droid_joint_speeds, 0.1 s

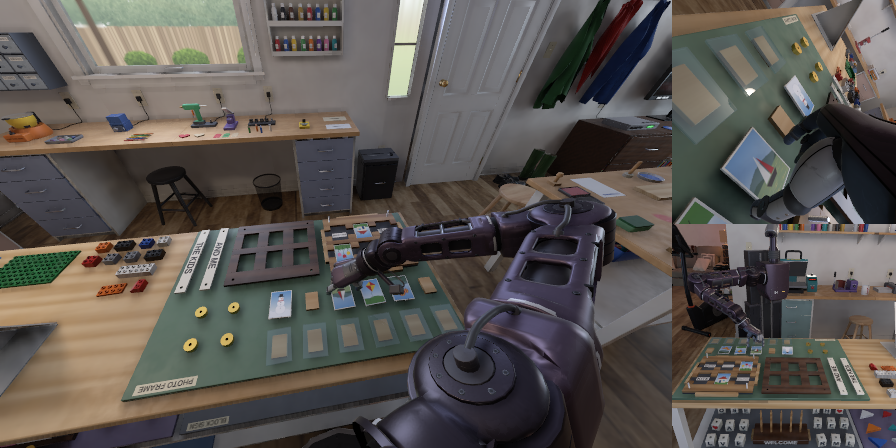R joints 54 92 -83 125 84 -28 -36, 360 -281 52, 19 -10 -98, 48 88 0, 43, tips 13 1 105, 13 77 105, 5 36 62, -8 34 55, -18 33 50. Torso joints 637. Base. Camera 115 -57 567, 59 -48 -65, -63 -77 0

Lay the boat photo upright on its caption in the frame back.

[-0.07, -0.09, -0.06, -0.05, -0.18, 0.10, 0.11, 0.47, 0.000, 0.000, 0.000, 0.000, 0.000, 0.000, 0.000, 0.000, 0.000, 0.000, 0.000, 0.000, 0.000, 0.000, 0.000, 0.000, 0.000, 0.000, 0.00]
